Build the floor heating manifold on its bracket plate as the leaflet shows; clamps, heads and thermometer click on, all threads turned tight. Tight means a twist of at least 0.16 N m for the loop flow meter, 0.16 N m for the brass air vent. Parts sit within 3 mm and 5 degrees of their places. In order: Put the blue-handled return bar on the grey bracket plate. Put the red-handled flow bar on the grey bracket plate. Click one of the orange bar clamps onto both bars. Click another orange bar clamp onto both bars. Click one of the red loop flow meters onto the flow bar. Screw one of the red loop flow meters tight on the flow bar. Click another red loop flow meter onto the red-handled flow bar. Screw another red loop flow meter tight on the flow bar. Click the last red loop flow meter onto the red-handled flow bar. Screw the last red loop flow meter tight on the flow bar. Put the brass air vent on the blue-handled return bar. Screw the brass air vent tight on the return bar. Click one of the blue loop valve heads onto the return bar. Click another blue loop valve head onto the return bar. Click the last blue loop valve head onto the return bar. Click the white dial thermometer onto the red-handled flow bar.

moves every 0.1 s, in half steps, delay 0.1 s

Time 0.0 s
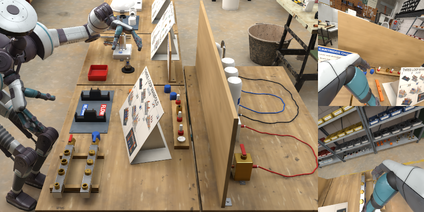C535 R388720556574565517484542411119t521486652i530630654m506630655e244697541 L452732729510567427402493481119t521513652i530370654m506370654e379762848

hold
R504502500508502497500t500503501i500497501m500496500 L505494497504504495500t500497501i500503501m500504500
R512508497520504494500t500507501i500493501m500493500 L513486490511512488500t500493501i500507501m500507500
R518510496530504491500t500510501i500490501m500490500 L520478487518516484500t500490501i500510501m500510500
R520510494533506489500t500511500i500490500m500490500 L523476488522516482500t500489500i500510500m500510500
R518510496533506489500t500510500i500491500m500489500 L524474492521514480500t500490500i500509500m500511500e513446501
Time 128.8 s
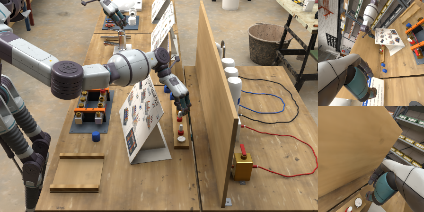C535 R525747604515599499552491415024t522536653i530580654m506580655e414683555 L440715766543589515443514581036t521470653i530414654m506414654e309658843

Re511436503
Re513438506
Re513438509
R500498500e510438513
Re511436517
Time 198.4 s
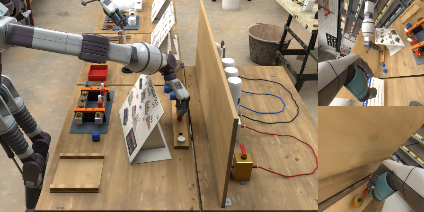C535 R527776645500600500553500415004t522545653i530568654m506572655e433671601 L440715766544589515443515581036t521470653i530414654m506414654e309658843

R493428511e501454487
R490414518500498500500t500509497i500496498e500444486
R485404526500490500500m500494497e498438482
R482400532499480503500e493434478
R477400538499468503500e491432470
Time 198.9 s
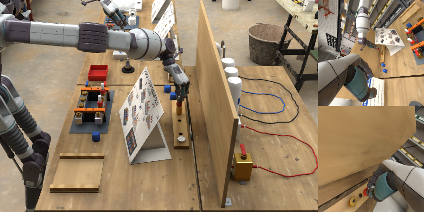C535 R525755648501600500555499417004t522546653i530568654m506572655e433657596 L440714766544589514443515581036t521470653i530414654m506414654e309658843

R474402542501458502500e486430462
R472406541501450502500e481432455
R470408542501444502500e478438453
R465416543501442502500e476448451
R465420543503442501500e476456451
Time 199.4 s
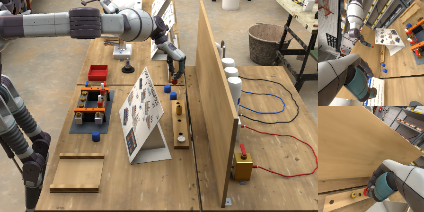C535 R517730659500600499583499445003t522546653i530568654m505572655e429639587 L440715766544589514443515581036t521470653i530414654m506414654e309658843

R465428543503440501500e476462454
R466434540501440502500e477468455
R465434538501440502500t499508498e476472458
R464444537501440502500e479482459
R464440537503440501500e479484463
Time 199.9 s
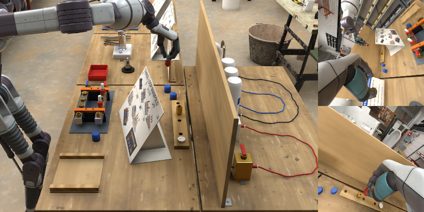C535 R508711670500600498600500496003t522546653i530568654m505572655e423629575 L440715766544589514443515581036t521470653i530414654m506414654e309658843

R459448537504440502500e483494466
R460448534503440501500e484498467
R457456534503440501500e489504474
R455458533502440503500e492508479
R453462534502440503500e497516483
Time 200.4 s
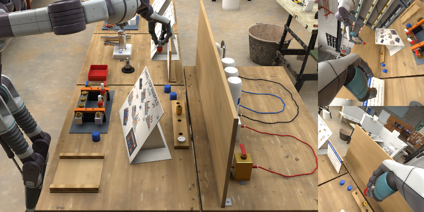C535 R497697680501600499587500549003t522546653i530567654m505572655e418627567 L440715766544589514443515581036t521470653i530414654m506414654e309658843

R449468532502440503500e501524487
R448472530501440502500e504528491
R444476528503440501500e506532494
R438486525502440503500e509538499
R434496520500440504500t498508497i500497499m501494497e511540503
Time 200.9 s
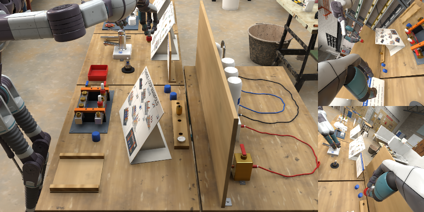C535 R482688688502600499548500588003t522546653i530567654m505572655e418631564 L440714766544589515443515581036t521470653i530414654m506414654e309658843

R435502517502440503500
R435514512502440503500
R433522506499440503500
R434532501499440503500e513544513
R437538497499440503500e513544513
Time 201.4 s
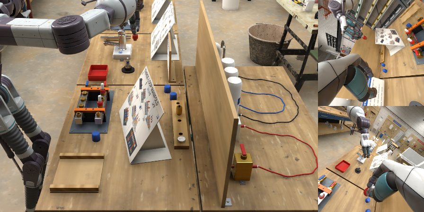C535 R465689692501600500494500600003t521545653i530567654m505572655e421643565 L440715766544589515443515581036t521470653i530414654m506414654e309658843

R441544492499440503500e512546516
R443552488498440504500e513548518
R447554486499440503500e513546520
R449562482499440503500e513546520
R450564480499440503500e511544521
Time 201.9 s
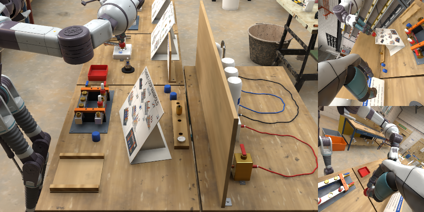C535 R449701689501600500443501582003t521545653i530567654m505572655e424655568 L440715766544589515443514581036t521470653i530414654m506414654e309658843

R449570475498440504500e509544522
R451576474497440502500e507544522
R453582470498440501500e506542520
R454590468498442501500e506544517
R455596466497444502500e504546514
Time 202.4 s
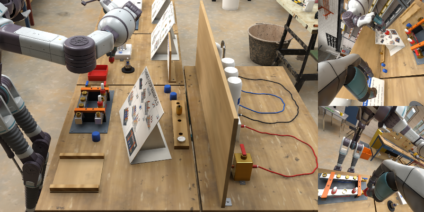C535 R436719683501600501408501539003t521545653i530567654m505572655e425666572 L440714766544589515443515581036t521470653i530414654m506414654e309658843

R458598467497450502500e500546512
R464594468498458501500e497542507
R469592470498472501500e492544498
R474584474498486501500e490540492
R483568480e490530492
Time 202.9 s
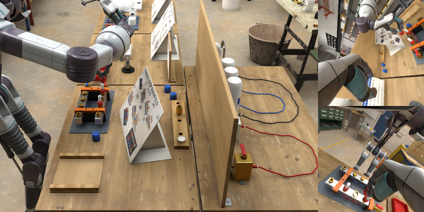C535 R426745674500600500400500499003t521545653i530567654m505572655e425678573 L440715766544589515443514581036t521470653i530414654m506414654e309658843

R489556486
R495544492
R496536498
R497522499
Ri500498500m501493497
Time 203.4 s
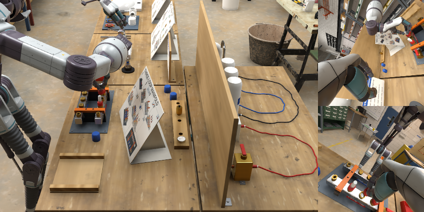C535 R423759670500600500400500497003t521545653i530567654m505572655e422685572 L440714766544589515443515581036t521470653i530414654m506414654e309658843

hold
hold
R502504496506498501500t499507498i499499499
R506508491509498504500t499506499i499500500m500494498
R505512490509500504500
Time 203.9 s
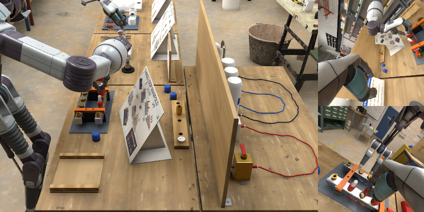C535 R423760670499600501400500497004t521545653i530567654m506572655e422686571 L440714766544589515443515581036t521470653i530414654m506414654e309658843

R505514492507500503500
R502514496504500502500
R500512500
R498510501
R498510501
